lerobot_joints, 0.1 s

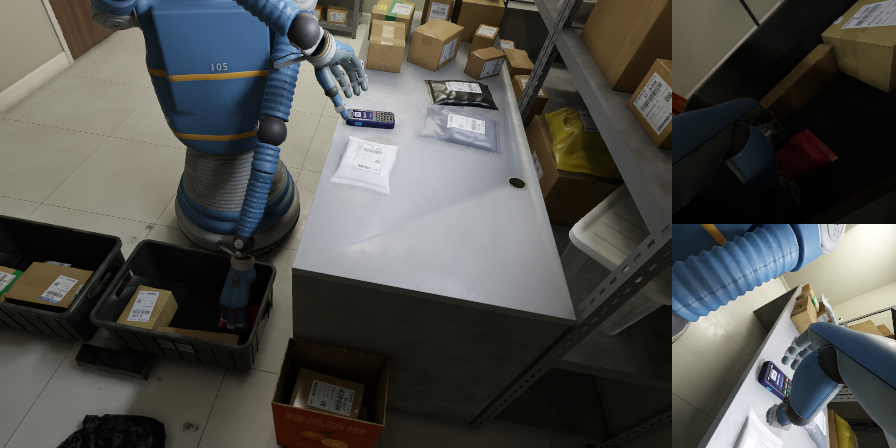R joints 135 -17 53 84 27 -45 -135, 408 369 852, 18 44 -88, -90 43 3, 100, tips 27 12 198, 37 138 200, 7 138 200, -22 139 194. L joints 46 -19 11 20 53 13 -87, 600 -66 70, -2 12 -99, -88 48 8, 106, tips 26 -9 198, 37 -141 199, 7 -141 200, -22 -142 193. Torso joints 22. Camera 1471 -15 1497, -64 23 -73, 27 96 7
{"right_j1.pos": 134.6, "right_j2.pos": -17.3, "right_j3.pos": 53.1, "right_j4.pos": 83.6, "right_j5.pos": 26.9, "right_j6.pos": -44.8, "right_j7.pos": -134.8, "right_grip.pos": 65, "right_thumb_x.pos": 26.8, "right_thumb_y.pos": 12.2, "right_thumb_z.pos": 198.1, "right_index_x.pos": 36.8, "right_index_y.pos": 137.6, "right_index_z.pos": 199.6, "right_middle_x.pos": 7.2, "right_middle_y.pos": 138.1, "right_middle_z.pos": 199.6, "right_ring_x.pos": -21.9, "right_ring_y.pos": 138.9, "right_ring_z.pos": 193.7, "left_j1.pos": 45.6, "left_j2.pos": -18.8, "left_j3.pos": 11.4, "left_j4.pos": 19.6, "left_j5.pos": 53.4, "left_j6.pos": 12.6, "left_j7.pos": -87.2, "left_grip.pos": 69, "left_thumb_x.pos": 26.1, "left_thumb_y.pos": -9.2, "left_thumb_z.pos": 198.0, "left_index_x.pos": 36.8, "left_index_y.pos": -140.6, "left_index_z.pos": 199.5, "left_middle_x.pos": 7.0, "left_middle_y.pos": -141.0, "left_middle_z.pos": 199.5, "left_ring_x.pos": -22.1, "left_ring_y.pos": -141.5, "left_ring_z.pos": 193.4, "t1.pos": 22.3}

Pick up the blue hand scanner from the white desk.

{"right_j1.pos": 129.8, "right_j2.pos": -21.3, "right_j3.pos": 57.4, "right_j4.pos": 76.4, "right_j5.pos": 20.3, "right_j6.pos": -47.1, "right_j7.pos": -132.1, "right_grip.pos": 65, "right_thumb_x.pos": 26.8, "right_thumb_y.pos": 12.2, "right_thumb_z.pos": 198.1, "right_index_x.pos": 36.8, "right_index_y.pos": 137.3, "right_index_z.pos": 199.6, "right_middle_x.pos": 7.1, "right_middle_y.pos": 137.4, "right_middle_z.pos": 199.6, "right_ring_x.pos": -21.9, "right_ring_y.pos": 139.1, "right_ring_z.pos": 193.7, "left_j1.pos": 45.9, "left_j2.pos": -18.7, "left_j3.pos": 11.4, "left_j4.pos": 20.3, "left_j5.pos": 52.5, "left_j6.pos": 12.8, "left_j7.pos": -86.1, "left_grip.pos": 69, "left_thumb_x.pos": 26.1, "left_thumb_y.pos": -8.6, "left_thumb_z.pos": 198.2, "left_index_x.pos": 36.8, "left_index_y.pos": -140.7, "left_index_z.pos": 199.4, "left_middle_x.pos": 7.2, "left_middle_y.pos": -141.4, "left_middle_z.pos": 199.4, "left_ring_x.pos": -22.1, "left_ring_y.pos": -141.2, "left_ring_z.pos": 194.0, "t1.pos": 21.8}
